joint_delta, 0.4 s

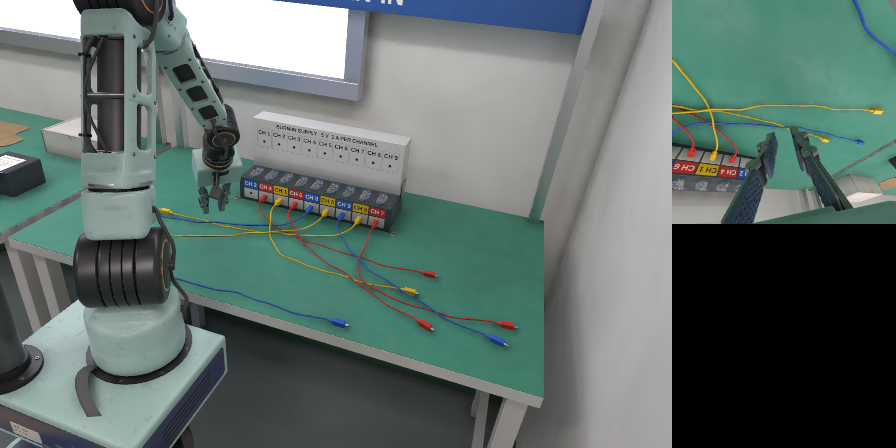R joints -29 19 -20 125 67 24 -93, 506 170 93, 36 34 -87, -70 72 -1, 26. Torso joints 290. Base. Camera -407 -434 674, 82 26 -50, 34 -94 6

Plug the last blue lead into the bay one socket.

R497474564552503528372500 B500500500
